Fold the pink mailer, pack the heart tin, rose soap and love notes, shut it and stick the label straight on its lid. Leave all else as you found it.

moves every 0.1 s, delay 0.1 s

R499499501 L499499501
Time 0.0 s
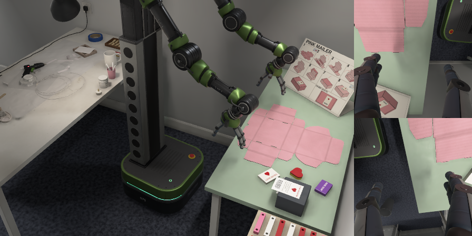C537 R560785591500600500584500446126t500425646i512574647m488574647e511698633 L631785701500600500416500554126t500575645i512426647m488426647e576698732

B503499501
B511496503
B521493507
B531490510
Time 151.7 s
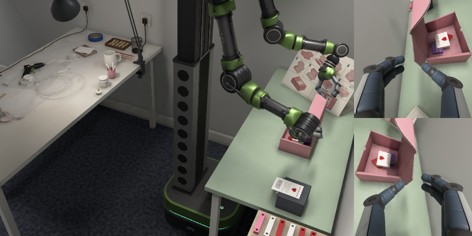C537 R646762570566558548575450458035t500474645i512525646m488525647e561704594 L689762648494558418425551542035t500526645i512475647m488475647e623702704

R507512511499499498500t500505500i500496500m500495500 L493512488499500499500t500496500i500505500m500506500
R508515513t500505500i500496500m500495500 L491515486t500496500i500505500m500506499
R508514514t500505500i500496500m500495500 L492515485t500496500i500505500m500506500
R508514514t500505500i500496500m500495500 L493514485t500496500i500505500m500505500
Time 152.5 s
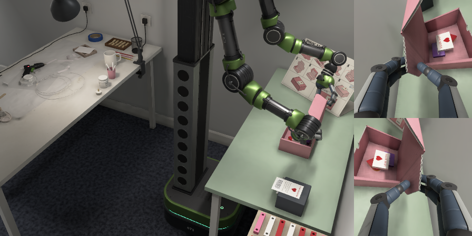C537 R651769576566557549575448459012t500486645i512516646m488513647e563703594 L686769640495557418425552541012t500517645i512486647m488488647e623702702

Rt500499500i500496500m500495500 Lt500496501i500502500m500505500
Rt500499500i500501500m500495500 Lt500498501i500500499m500505500
Rt500504499i500499500m500498499 Lt500496498i500505498m500503498
Rt500510496i500494498m500495497 Lt500491495i500510496m500506496
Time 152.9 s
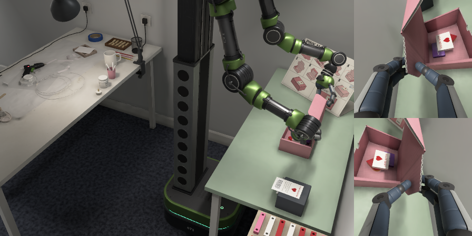C537 R651769576566557548575448459006t500487646i512514647m488508647e563703594 L686769640495557418425552541005t500513646i512488647m488493647e623702702

Rt500514494i500490496m500492496 Lt500487493i500514495m500508495
Rt500514493i500488495m500492496 L499499500
Ri500488495m500492496 Li500513495m500507497
hold
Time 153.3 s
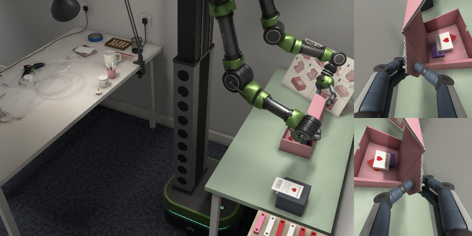C537 R651770576566557549575448459000t500492644i512513646m488505645e563703594 L686769640494557418425552541000t500510644i512490646m488497644e623702702

Rt500512495
hold
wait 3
R496499503503509504500 L496499502501491505500
R493499505507518507500 L492498504502482511500
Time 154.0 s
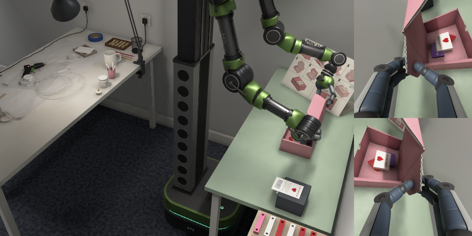C537 R651770576566557549575448459000t500492644i512513646m488505645e563703594 L686769640494557418425552541000t500510644i512490646m488497644e623702702

R490499508511526510500 L488499504502474515500
R489499509512528509500 L486498504502471516500
R490499510513530508500t500511495i500491497m500489496 L486499502501470515500
R492499511512530507500 L486499501499470514500i500508497m500509496
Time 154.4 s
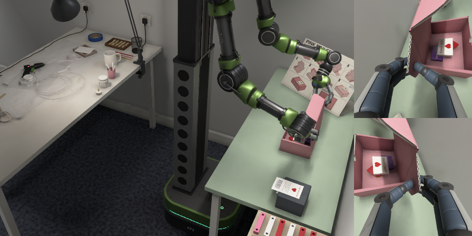C537 R649770578571560537566460437000t500493644i512510645m488507646e557705599 L683769641507559420411539522000t500510644i512493646m488496645e615705704

R494500512513530506500i500493497m500487494 L486499498498470514500
R495500514513530505500 L486500497497470514500t500490496i500507497m500512495
R495500516515530505500 L485499495496471515500
R496499518515529504500 L483500493495471514500
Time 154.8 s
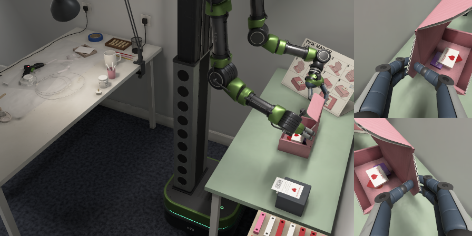C537 R647770581576562519542476413000t500494644i512510645m488507646e547707607 L680769642524562425404523488000t500509643i512493645m488494645e603707707

R498500520513530502500 L482500491494470512500
R499501521510531499500 L481500489494469508500t500491496m500513493
R499502523506532497500 L481501488494468504500
R498503523504532495500 L480502488494468500500
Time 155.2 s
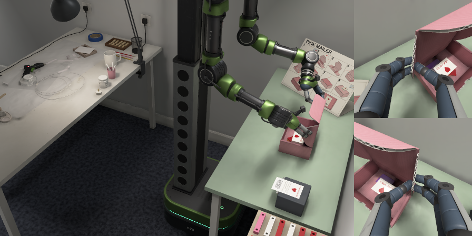C537 R646770586578563501509491401000t500493644i512511645m488506645e537708615 L675770639540563433411508454000t500509644i512494645m488495645e590708711

R496505523503530491500 L480504491491469498500
R493509521503526488500 L479507494488473496500
R486516518503515482500 L479514502483484493500m500510496
R480523514503504477500 L478521508480495489500
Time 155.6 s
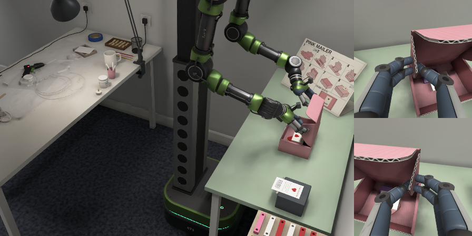C537 R646771592579557476473497404000t500493645i512512645m488506645e523706620 L669771636562557447434502425000t500510644i512492646m488496644e577706719

R477528511497496475500 L480527513481504484500
R479530508491493476500 L484528513485507479500
R484529504482492481500 L489527512493508474500i500507498m500511494
R487526501477491486500 L493525510500508473500
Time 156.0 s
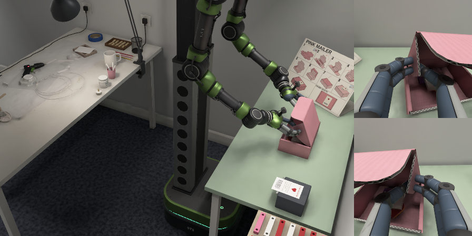C537 R639778596590534474471503404000t500492645i512511645m488506645e522705621 L662778640570535438435496424000t500510644i512493645m488495645e575706719

R492518500481493492500 L496517506504506480500
L498509502503504489500
hold
hold
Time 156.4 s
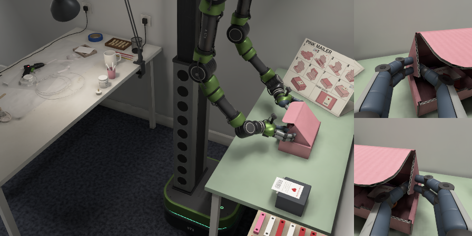C537 R635784596596517476478486403000t500493645i512511644m488506645e528707619 L660783642572517433431513429000t500511644i512493645m488496645e580707716

Ri500493498
hold
Rt500506497i500497499m500494497
Rt500499500i500499500m500499500 Lt500489495i500506498
Rt500498500i500501500m500501500
R499501501t500497500i500503500m500503500
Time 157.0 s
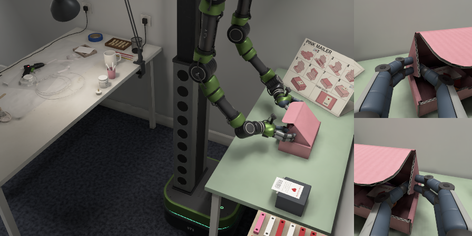C537 R635784596596516476478486403000t500492645i512511645m488507646e529707619 L660783642572516432431513429000t500511644i512493645m488496644e581707715

Rt500497500i500504500m500504500
Rt500491500i500509501m500510500
R499500501t500483500i500520501m500520500
R497499502t500478500i500522501m500524500
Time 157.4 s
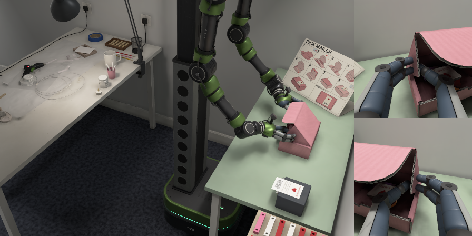C537 R635784597596517476479486403011t500487645i512516645m488513646e528707619 L660783642572516432430513429000t500511644i512493645m488496644e581707715

R490498502i500514501m500517501
R481497502t500491500i500504500m500508500 Li500505499m500511494
R472496502500499500500m500502500
R467494502i500499500
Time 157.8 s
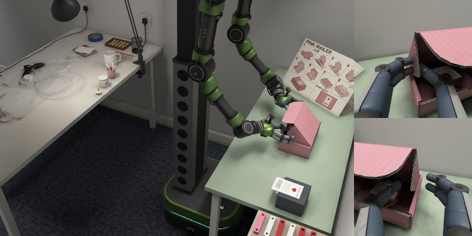C537 R632784597596517477479485403052t500466645i512535646m488534647e526706621 L660783642572516432430513429000t500511644i512493645m488497644e581707715

R471491506496495505500
R483485511488488514500
R492479514481482523500
R494474512479481530500
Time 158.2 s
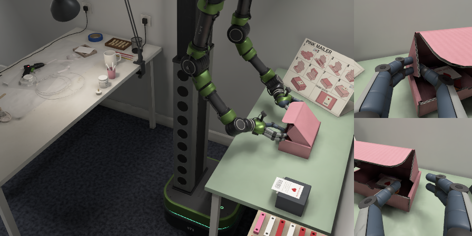C537 R623781599596521481486480403052t500465645i512534646m488534647e519704629 L660783642572516432430513429000t500511644i512493645m488497644e581707715

R493471512478482533500
R496466514476482533500
R505465520474482530500
R517466528473483526500
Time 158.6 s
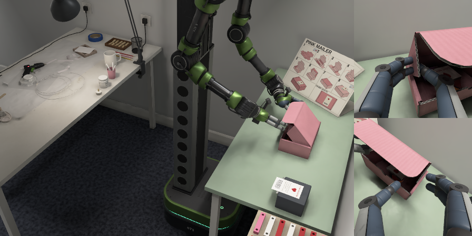C537 R621772605585552494519458411052t500465645i512534646m488534647e508700630 L660783642572516432430513429000t500511644i512493645m488497644e581707715

R528470536472485522500
R538476543471488517500
R545481549471489514500
R548485552473491512500
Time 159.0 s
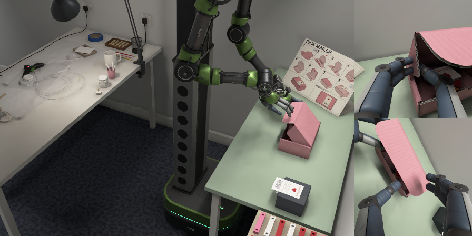C537 R628763616569571488548442435052t500465645i512534646m488534647e513703613 L660783642572516432431514429000t500511644i512493645m488496644e581707715

R547487550476492511500
R542488545479494509500
R532493535485495507500
R517502521491497504500 L499501500
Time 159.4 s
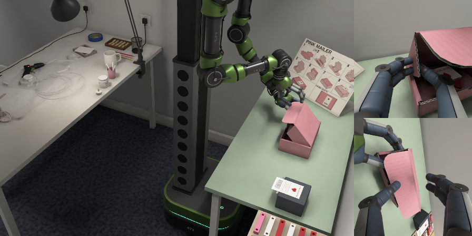C537 R644758632562574473562433459052t500465645i512534646m488534647e539708612 L660783642572516432430513429000t500511644i512493645m488497644e581707715

R505511509
R499517501
R500518499
R502518498
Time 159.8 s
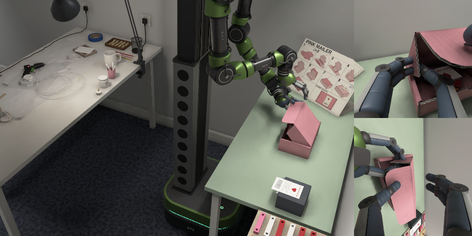C537 R649760637559574468565432466052t500465645i512534646m488534647e547707616 L660783642572516432430513429000t500511644i512493645m488497644e581707715

R503516498
Rt500498501
hold
hold
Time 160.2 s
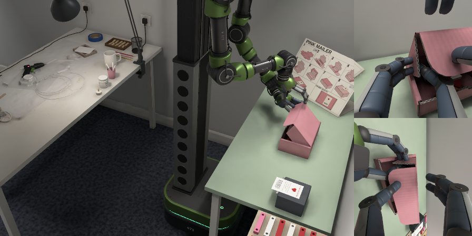C537 R650766637560574468566433466052t500466645i512534646m488534647e548707616 L660784642572516432430513429000t500511644i512493645m488497644e581707715

Rt500498500
Rt500498500
Lt500491496i500504499m500509495
L499500500t500497499i500501500m500504499
R499500500 L499500501t500501500i500499500m500499500
Lt500502500i500498500m500498500
Lt500503500i500497500m500497500
R499500500500500500500 Lt500503500i500496500m500496500
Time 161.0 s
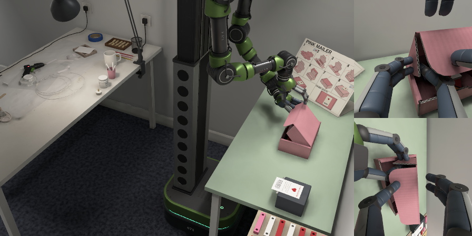C537 R650766636560574468566433466053t500464645i512534646m488534647e548707616 L660784642572517432430514430002t500512645i512492646m488496645e581707715

L498499500t500512500i500487500m500485501
L497499502t500519501i500479501m500476502
L495499503i500481501m500478502
L490497509
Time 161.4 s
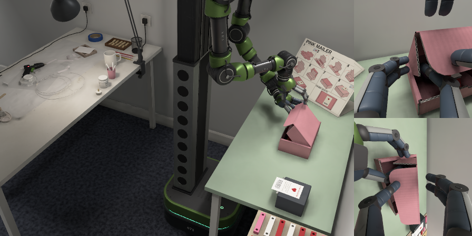C537 R650766636559574468566433466053t500464645i512534646m488534647e548707616 L660784643572517432430514430027t500524645i512480646m488482646e580707715

L483496515t500504500i500494500m500493500
L477495522500499500500
L475495523500499501500
L481501518498502512500
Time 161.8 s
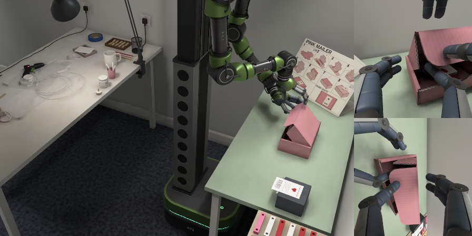C537 R650766636559574468566433466053t500464645i512534646m488534647e548707616 L656783647572517432430514430049t500534646i512468647m488468647e575706717

L492508511496506524500
L506510514497506535500
L518508523501504540500
L534505524505500541500
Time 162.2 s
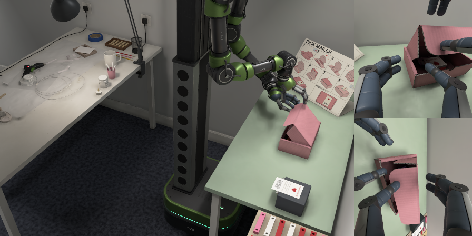C537 R649766637560574468566433466053t500464645i512534646m488534647e548707616 L651785652563530429426496433050t500534646i512467647m488467647e572705714

L547505519506498540500
L557501510509493537500
L560497505513489535500
L556498498517484534500
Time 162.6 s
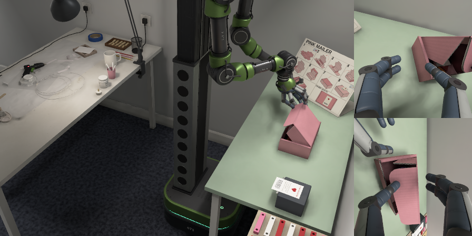C537 R649766637559574468566433466054t500464645i512534646m488534647e548707616 L665787659543559432436467430050t500534646i512467647m488467647e584707711

L551501490519482533500
Rt500500501 L542508474519482533500
L534513460518483532500
L521515452515486528500
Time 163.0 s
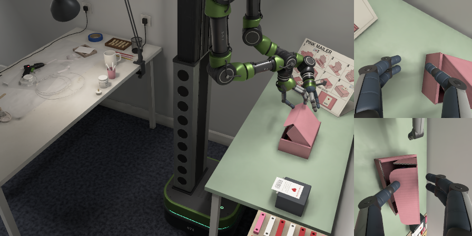C537 R650766637559574468566433466054t500464646i512534646m488534647e548707616 L683789657525585454465464414050t500534646i512467647m488467647e600707709

L510513452512490522500
Rt500500499 L498510459507495514500
L491508467
Rt500501499 L485507475
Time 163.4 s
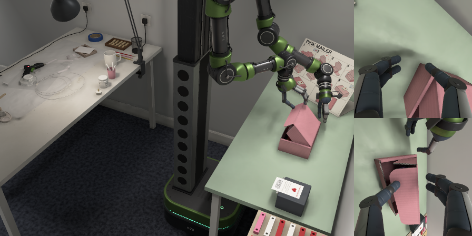C537 R650766636559574468566433466053t500464646i512534646m488534647e548707616 L689793643505595470485471405050t500534646i512467647m488467647e617704701

L483506480
L487504486
hold
hold
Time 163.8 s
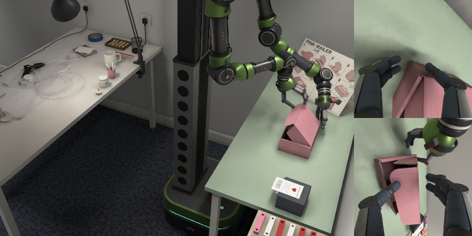C537 R649766637559574468566433466052t500465645i512534646m488534647e548707616 L684796634502596471487472405050t500534646i512467647m488467647e617703698

Rt500499501
hold
hold
hold
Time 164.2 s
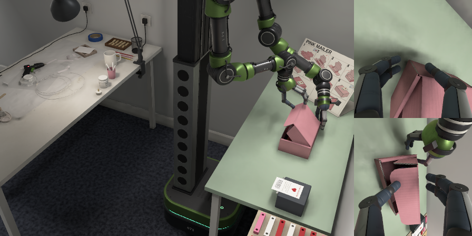C537 R650766636559574468566433466052t500465646i512534646m488534647e548707616 L683797633502596471487472405050t500534646i512467647m488467647e617703698

R500501499t500499500
R502505497 L495499501
R504509495 L492499501
R506513494501500501500
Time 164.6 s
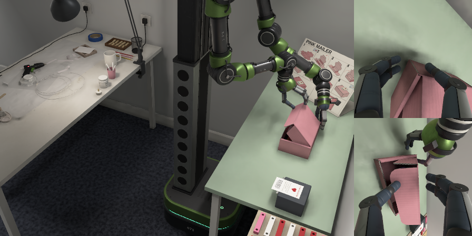C537 R650767636559574469566433466053t500465646i512534646m488534647e548707616 L683796633502596471487472405050t500534646i512467647m488467647e617703698

R507514494502500503500
R508515494503500505500t500498500
R508515495503500507500
R508515495504500509500t500499500
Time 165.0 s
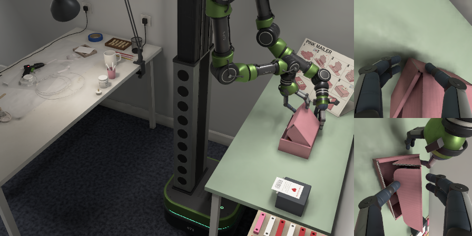C537 R653772634556577470568436464054t500464645i512534646m488534647e551707616 L681796633502596471487472405050t500534646i512467647m488467647e615704699

R507515496505500511500
R505515497506500511500
R502516498506500510500
R499517499505500509500t500501500
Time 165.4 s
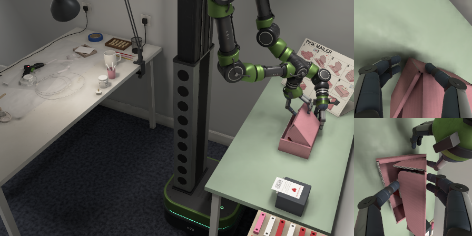C537 R655777633546585475575447461056t500462646i512536646m488535647e559706618 L681796633502596471487472405050t500534646i512467647m488467647e615704699

R496517501504500508500t500505500i500496500m500495500
R494517501504500508500t500511498i500490499m500490499
R494517502504500509500t500517497i500484498m500484498
R495517501507500515500t500519496i500483498m500483498
